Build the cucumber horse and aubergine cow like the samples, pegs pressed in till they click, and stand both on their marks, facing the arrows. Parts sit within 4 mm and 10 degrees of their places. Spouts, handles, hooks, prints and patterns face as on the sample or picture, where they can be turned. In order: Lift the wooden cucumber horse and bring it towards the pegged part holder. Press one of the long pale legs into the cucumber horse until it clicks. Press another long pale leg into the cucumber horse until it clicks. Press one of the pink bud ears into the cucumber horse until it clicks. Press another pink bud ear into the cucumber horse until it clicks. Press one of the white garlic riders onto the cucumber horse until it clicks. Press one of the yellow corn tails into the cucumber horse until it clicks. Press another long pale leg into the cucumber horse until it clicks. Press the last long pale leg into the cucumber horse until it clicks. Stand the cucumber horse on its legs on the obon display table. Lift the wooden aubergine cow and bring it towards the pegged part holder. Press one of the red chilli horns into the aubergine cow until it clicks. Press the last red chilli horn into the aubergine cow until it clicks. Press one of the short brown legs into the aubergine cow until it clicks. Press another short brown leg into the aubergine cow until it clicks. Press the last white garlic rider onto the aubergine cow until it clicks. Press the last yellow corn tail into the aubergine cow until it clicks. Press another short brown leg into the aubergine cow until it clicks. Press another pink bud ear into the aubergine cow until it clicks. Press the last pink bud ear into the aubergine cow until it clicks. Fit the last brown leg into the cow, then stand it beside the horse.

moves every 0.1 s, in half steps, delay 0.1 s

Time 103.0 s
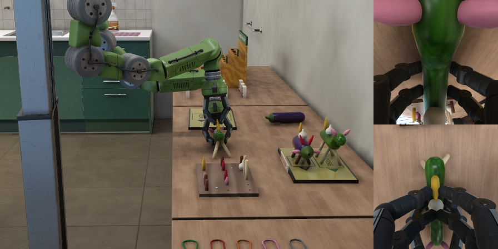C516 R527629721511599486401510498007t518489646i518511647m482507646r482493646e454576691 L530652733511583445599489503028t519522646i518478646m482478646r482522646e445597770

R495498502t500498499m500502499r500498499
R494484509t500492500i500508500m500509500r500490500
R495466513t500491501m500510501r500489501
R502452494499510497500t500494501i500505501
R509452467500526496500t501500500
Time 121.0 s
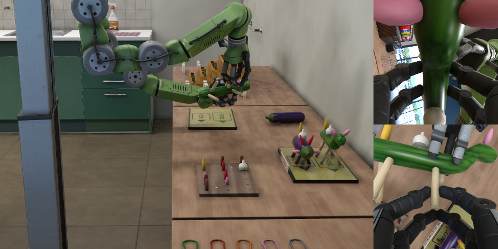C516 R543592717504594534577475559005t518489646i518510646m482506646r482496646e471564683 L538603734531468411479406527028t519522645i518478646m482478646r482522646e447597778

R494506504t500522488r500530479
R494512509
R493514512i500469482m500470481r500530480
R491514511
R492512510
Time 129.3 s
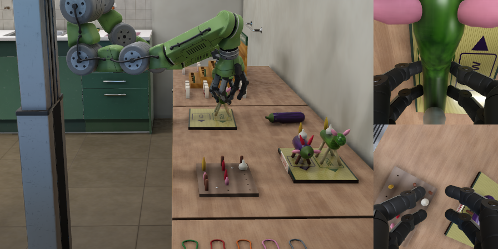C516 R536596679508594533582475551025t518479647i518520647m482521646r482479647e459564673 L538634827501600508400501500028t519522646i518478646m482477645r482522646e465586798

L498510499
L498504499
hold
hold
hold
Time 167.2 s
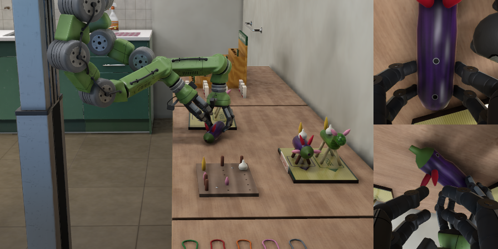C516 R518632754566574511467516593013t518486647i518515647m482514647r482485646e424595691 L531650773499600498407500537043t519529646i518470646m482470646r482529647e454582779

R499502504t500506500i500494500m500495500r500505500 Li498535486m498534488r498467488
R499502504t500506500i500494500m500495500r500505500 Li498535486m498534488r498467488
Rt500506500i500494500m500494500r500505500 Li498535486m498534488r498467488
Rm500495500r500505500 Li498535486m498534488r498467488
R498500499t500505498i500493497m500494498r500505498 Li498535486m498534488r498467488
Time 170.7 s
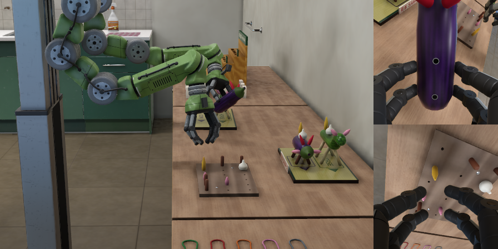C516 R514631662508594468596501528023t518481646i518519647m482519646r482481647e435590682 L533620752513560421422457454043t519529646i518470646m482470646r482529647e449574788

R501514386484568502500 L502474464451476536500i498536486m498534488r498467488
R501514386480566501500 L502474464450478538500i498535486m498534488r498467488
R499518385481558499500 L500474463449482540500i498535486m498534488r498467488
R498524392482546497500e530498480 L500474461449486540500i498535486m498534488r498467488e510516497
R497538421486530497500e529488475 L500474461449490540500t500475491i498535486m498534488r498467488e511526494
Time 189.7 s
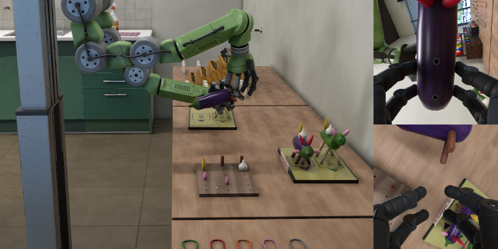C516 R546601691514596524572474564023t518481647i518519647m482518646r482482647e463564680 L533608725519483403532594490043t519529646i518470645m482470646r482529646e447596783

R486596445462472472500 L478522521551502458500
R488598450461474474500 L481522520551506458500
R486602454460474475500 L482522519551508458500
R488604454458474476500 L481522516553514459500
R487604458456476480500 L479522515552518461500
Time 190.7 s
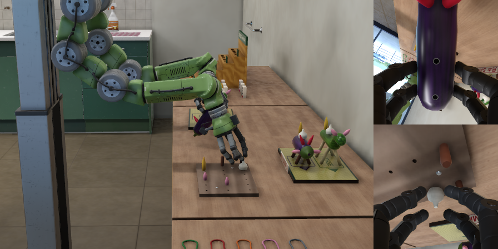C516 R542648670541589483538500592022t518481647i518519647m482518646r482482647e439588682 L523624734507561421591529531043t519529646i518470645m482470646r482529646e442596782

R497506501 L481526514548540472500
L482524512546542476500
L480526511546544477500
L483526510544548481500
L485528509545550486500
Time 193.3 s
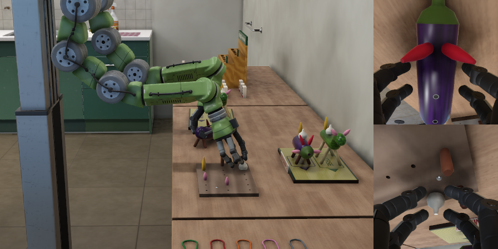C516 R542649671542589483538500592022t518481647i518519647m482518646r482482647e438589682 L519650753485592464593500462067t519542647i518458647m482459646r482542647e451594779

L505504519
L498500506498500499500
hold
hold
R500504500t500503500i500497500m500498500r500503500
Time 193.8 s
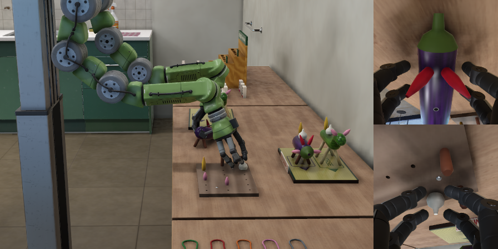C516 R542649670542589483539500592022t518481647i518519647m482518646r482482647e438589682 L520650755485591461592499462068t519542647i518458647m482459646r482542647e452594781

R500508500t500505500i500495500m500496500r500505500
R500506500t500505500m500496500r500505500
R498502499t500505500i500495500m500496500r500505500
Rt500505500i500495500m500496500r500505500
Rt500505500i500495500m500496500r500505500
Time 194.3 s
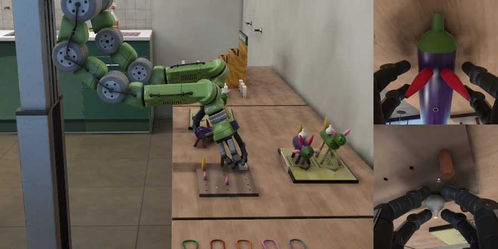C516 R542650670542589482538500592009t518488647i518513647m482513646r482488647e439589682 L520651755485591461592499462068t519542647i518458647m482459646r482542647e452594781

Rt500505500i500495500m500496500r500500499
Rt500505500i500495500m500501500r500499499
Rt500505500i500495500m500501500
Rt501501499i500498499m500498499r500502499
Rt501504497i500493496m500491497r500508497
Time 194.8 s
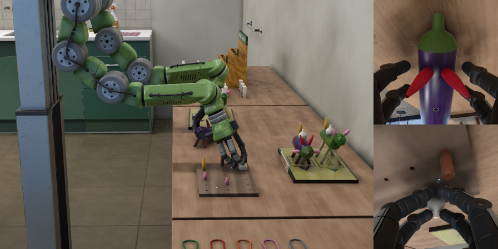C516 R542650670542589482539500592000t518494647i518508647m482513647r482488646e439589682 L520651755485591461592499462068t519542647i518458647m482459646r482542647e452594781

Rt500502498i500496497m500493498r500506498
Rr500505499
Ri500497499
hold
R498502499
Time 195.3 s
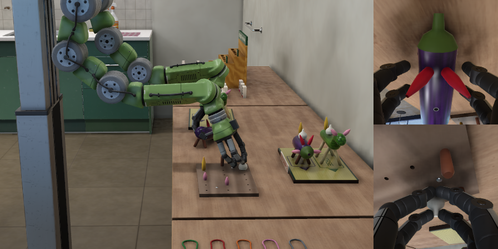C516 R542650670542589482538500592000t518494646i518507646m482510646r482490646e439589682 L520650755485591461592499462068t519542647i518458647m482459646r482542647e452594781

hold
hold
R498494499 L498496499502500501500t500497500i500503500m500503500r500497500
R498486499 L498494499t500495500i500505500m500505500r500495500
R498474499 Lt500495500i500505500m500505500r500495500
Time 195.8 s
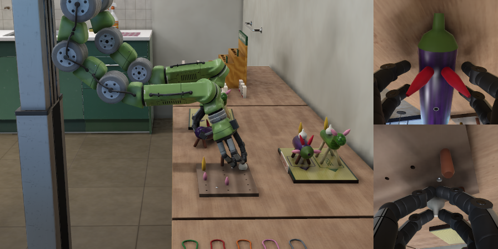C516 R542649670542589483539500592000t518494646i518507646m482510646r482490646e439589682 L520650755484591462592500462063t519539647i518461647m482461646r482540647e453593781

R497464503 L498498499t500495500i500505500m500505500r500495500
R492450520499494502500 Lt500495500i500505500m500505500r500495500
R484442541497486507500 Lt500495500i500505500m500505500r500495500
R476442566493470512500 Lt500495500i500505500m500505500r500495500
R469454582490454520500 Lt500495500i500505500m500505500r500495500
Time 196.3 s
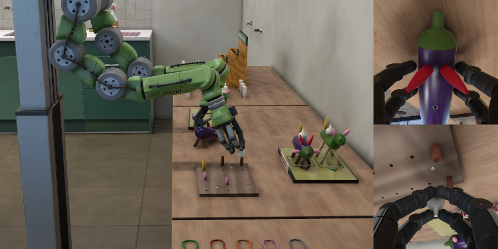C516 R539636678540590485528504596000t518494646i518507646m482510646r482490646e437586684 L520650755484591462592500462048t519532647i518468647m482468646r482533647e453593781

R466462594490442524500 Lt500495500i500505500m500505500r500495500
R467466597490438524500 Lt500499500i500506500m500499500r500500499
R465472598494436521500 Lt500496499i500506499m500506499r500494499
R465474598496434520500 Lt500486496i500519494m500520495r500480495
R465476598496434520500 Lt500477492i500531488m500532489r500467489
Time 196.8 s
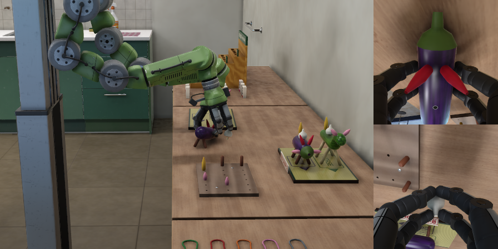C516 R530628703527596496472512595000t518494646i518507646m482510646r482490646e439580688 L520650755484591462592500462041t519528647i518472647m482470647r482531647e453593780

R466478601497434518500 Lt500475491i500534486m500535486r500464486
R466480601500434515500 Li500534486m500535486
R466482601503434514500
R469486599506434513500
R470490600506438511500
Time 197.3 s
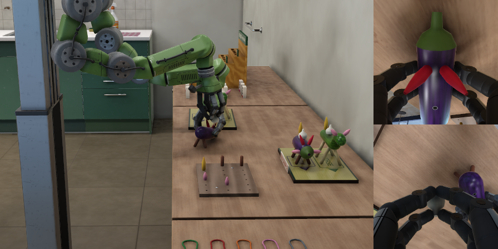C516 R522624730513599508422505562000t518494646i518507646m482510646r482490646e444574695 L520650755484591462592500462039t519527646i518472646m482470646r482529646e453593781

R474500597505450509500
R479508591504464506500
R489518565503482503500
R500522539504494500500
R502516516
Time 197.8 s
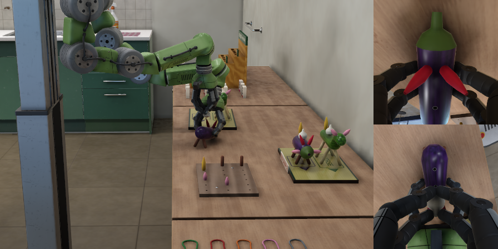C516 R518627750505599513408500538000t518494646i518507646m482510646r482490646e449573702 L520650755484591462592500462039t519527646i518472646m482470646r482529646e453593780

R501506503
R499500497500500500500
hold
hold
R498510495498500499500
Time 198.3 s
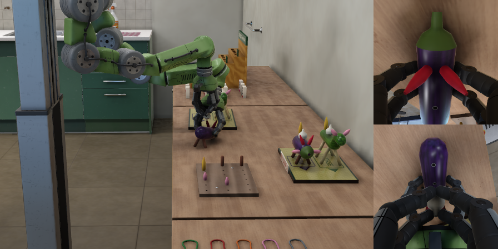C516 R518628751505599513407499538000t518494646i518507646m482510646r482490646e449573703 L520650755484591462592500462039t519527646i518472646m482470646r482529646e453593781

R497522490496500500500
R497522490495500502500
R498516495
R498512495
R496512494
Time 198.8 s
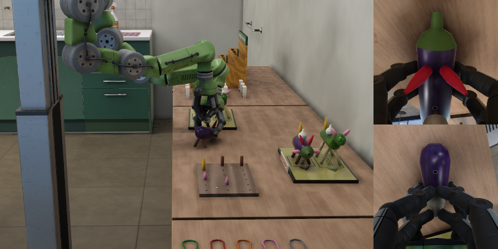C516 R518633749504599510407500538000t518494646i518507646m482510646r482490646e449574703 L520650755484591462592500462039t519527646i518472646m482470646r482529646e453593781

R495510496
R495510496
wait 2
R497502497
Rt500499500i500499499m500498499r500502499
Rt500495500i500503500m500501500r500499500
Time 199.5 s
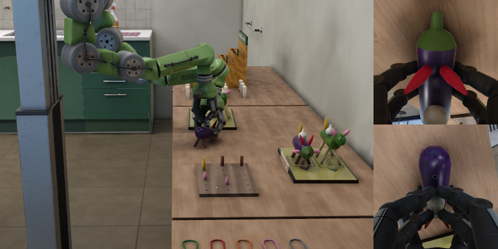C516 R518635749504599511407500538000t518494646i518507646m482510646r482490646e449575702 L520650755484591462592500462039t519527646i518472646m482470646r482529646e453593780

Rt500493500i500506500m500504500r500497500
R498496499501500498500t500494501i500506501r500496501
R499488502503500497500m500503501
R499480504507500499500m500501500
R499478504507500499500
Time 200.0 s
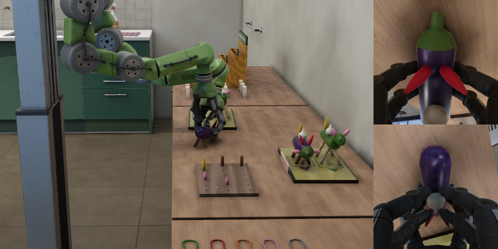C516 R518633749505599513407500538011t518486647i518513647m482514647r482486647e448575702 L520650755484591462592500462039t519527646i518472646m482470646r482529646e453593781

Ri500501500
R498494499503500499500
hold
hold
Rt500504499i500497500m500498500r500504499
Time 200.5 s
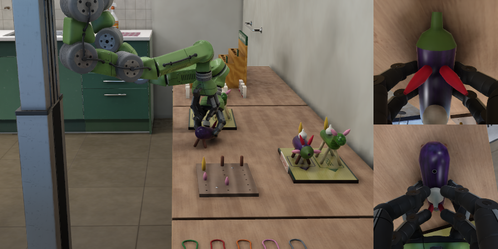C516 R518631749506599515407499538012t518486647i518514647m482514646r482486647e447575701 L520650755484591462592500462039t519527646i518472646m482470646r482529646e453593781

Rt500506499i500495500m500496500r500506499
R500500500t500505500i500495500r500506500
Rt500504500i500495500m500496500r500505500
Rt500504500i500495500m500496500r500505500
Rt500504500i500495500m500496500r500504500
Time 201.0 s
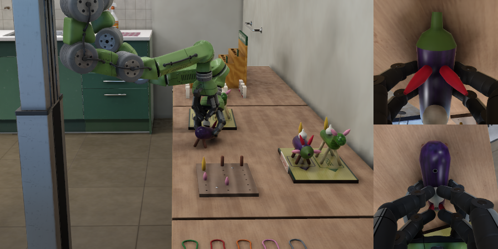C516 R518631749506599515407499538000t518493646i518508647m482509646r482493647e448575701 L520650755484591462592500462039t519527646i518472646m482470646r482529646e453593781

Rm500496500r500503500
Rt500502499i500495498m500497499r500504499
Rt500505498i500492497m500494498r500507497
hold
R496500499i500493497
R494510498
R493520495
R492524493t500504498
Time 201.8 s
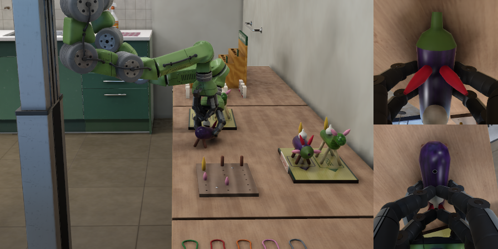C516 R518632749506599515407500538000t518494647i518506647m482507647r482495646e447576701 L520650755484591462592500462039t519527646i518472646m482470646r482529646e453593781

R489532489i500494497r500505498
R486540488
R483548484m500495498r500504499
R484546485t500503498r500504499
Rm500495498r500504500
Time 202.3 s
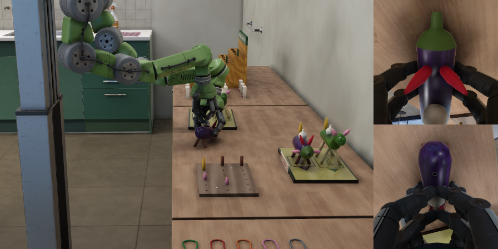C516 R518634749508598518407501538000t518494647i518506647m482508646r482495644e446578700 L520650755485591462593500462039t519527646i518472646m482471646r482530646e453593781

Ri500495497
hold
R486528488
R488514493t500499499i500500499m500497499r500503499
R491494494t500491500i500508500m500505500r500495500
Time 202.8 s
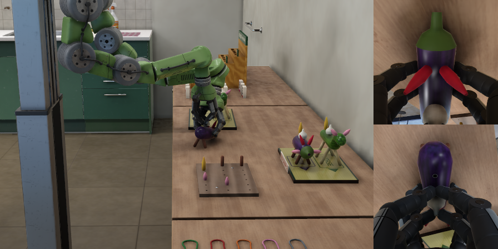C516 R518635749508598517407501538000t518494646i518507646m482509646r482492646e446578700 L520650755484591462593500462039t519527646i518472646m482470646r482529646e453593780

R496464488t500486500i500514500m500510500r500490500
R502438475m500511501r500490500
R501446440503500499500m500507500r500493500
R496474403505500498500i500503500m500503500r500497500
R494494386508500497500
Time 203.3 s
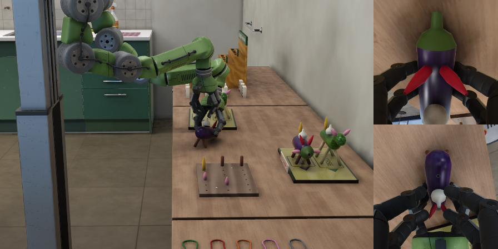C516 R517626740507598517408500538024t518480646i518520646m482519646r482481646e443576695 L520650755484591462592500462039t519527646i518472646m482470646r482529646e453593780

R493502383508500497500t500501500
R493508383508500497500i500499500e464504460
R495510384508500497500e469502466
R494514386506500496500e475504471
R494518387506500496500e482504475 Le502502501
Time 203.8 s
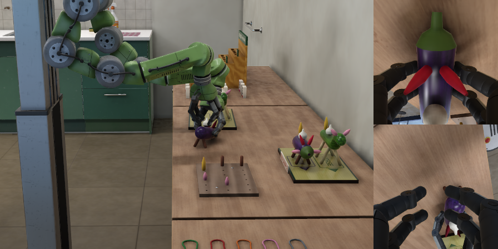C516 R517627710510596525407500538023t518481646i518520646m482519646r482481646e434578684 L520650755484591462592500462039t519527646i518472646m482470646r482529646e453593781

R494520387508500497500
R494522387508502497500
R493528389506502496500
R493536396505500498500
R495552422503500499500
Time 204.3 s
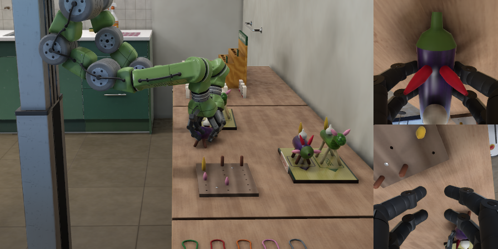C516 R516634680513594532408500538023t518481646i518519646m482519646r482481646e433579678 L520650755484591462592500462039t519527646i518472646m482470646r482529646e453593781

R496564451
R496558479
R497540492e501528498 Le502500501
R497520501
hold
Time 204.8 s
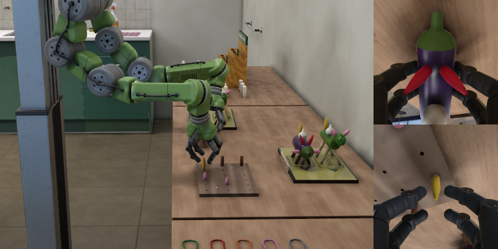C516 R515647671513593533408499538023t518481646i518519646m482519646r482481646e434585676 L520650755484591462592500462039t519527646i518472646m482470646r482529646e453593781

hold
hold
R497500501t500502500i500498500m500498500r500502500
R497502501t500504500i500496500m500496500r500504500
R497502503r500504500
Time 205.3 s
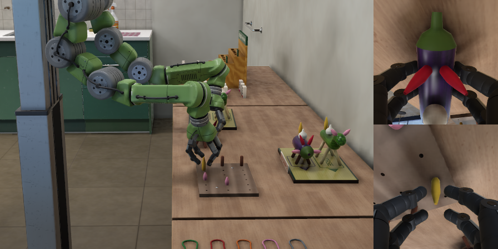C516 R515648671514593533408500538019t518483646i518518646m482518646r482482646e434585676 L520650755484591462592500462039t519527646i518472646m482470646r482529646e453593780

Rt500504500i500496500m500496500r500504500
R497500501t500504500i500496500m500496500r500504500
Rt500504500i500496500m500496500r500504500
Rt500504500i500496500m500496500r500504500
R498496499t500499500i500501500m500496500r500504500
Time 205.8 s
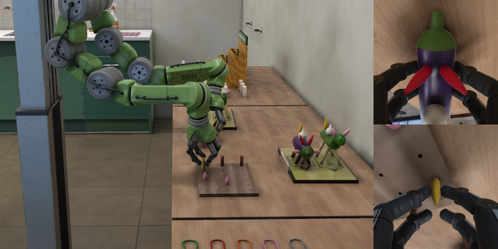C516 R515648671514593533408500538010t518488647i518514647m482512646r482488646e434585676 L520650755484591462592500462039t519527646i518472646m482470646r482529646e453593780

R498490499m500496500r500504500 Li501534486m501535486r501466487
R497480501m500496500r500504500
R499466504m500495500r500505500
R498456510m500495500r500505500
R498448536497500501500t500504499i500493498m500495498r500505498
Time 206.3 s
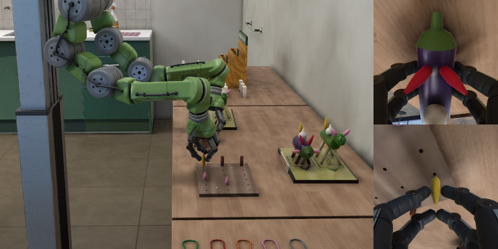C516 R515641672514593533408500539012t518486646i518515647m482507647r482493647e433583677 L520650755484591462592500462039t519527646i518472646m482470646r482529646e453593781

R498446568495500502500t500502500i500498500m500497499r500503499
R500450591490498503500t500504500i500496500
R500458601489498506500t500503501i500497501m500498500
R500464606489500506500t500504501r500503500
R500466606489500506500t500505500i500495500
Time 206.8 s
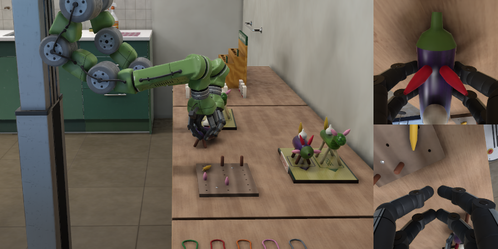C516 R515630695510596524408500538002t518491647i518509647m482507647r482493647e432580682 L520650755484591462592500462039t519527646i518472646m482470646r482529646e453593780

R501472604487500506500t500505500i500495500m500497499 Lt499477492i501534486m501535486r501465487
R500474606487500506500t500505498i500493497m500491496r500509496 Li501534486m501535486r501466487
R500478608489498506500t500509496i500487494m500484493r500515493 Li501534486m501535486r501466487
R500480608490498504500t500503498i500495498m500493497r500507497 Li501534486m501535486r501466487
R502484608490500504500t500504498i500495498m500493497r500507497 Li501534486m501535486r501466487
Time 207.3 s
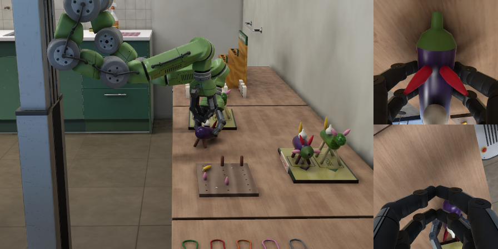C516 R516624723505599512407500538000t518495647i518506647m482506647r482494647e440577691 L520650755484591462592500462039t518527646i518472646m482470646r482529646e453593780

R502490607490500504500t500503498r500506497 Li501534486m501535486r501466487
R504498603491500505500m500493497 Li501534486m501535486r501466487
R506508593494500504500 Li501534486m501535486r501466487
R506520565i500495498m500494497
R504526532r500506497
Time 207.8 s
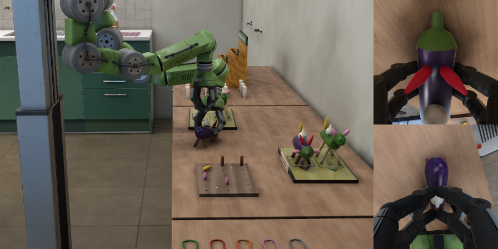C516 R517625747501600504407499538000t518494646i518507647m482506647r482494647e451573704 L520650755484591462592500462039t518527646i518472646m482470646r482529646e453593780

R501520509
hold
hold
Rt500503498m500495497r500505497
Ri500496498
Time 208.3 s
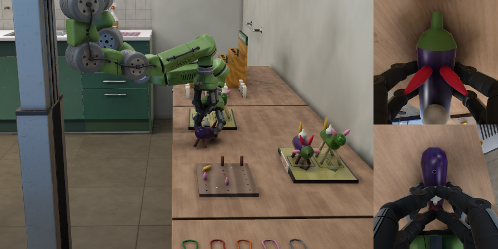C516 R517627749501600505407499538000t518494646i518506647m482506647r482494647e451575705 L520650755484591462592500462039t518527646i518472646m482470646r482529646e453593781

hold
R497496492t500501499i500498498m500497498r500503498
R496492479t500494500i500505500m500505500r500495500
R492486456t500487500i500513500m500514500r500486500
R489480431t500486501i500515501m500516501r500484501
R487474415
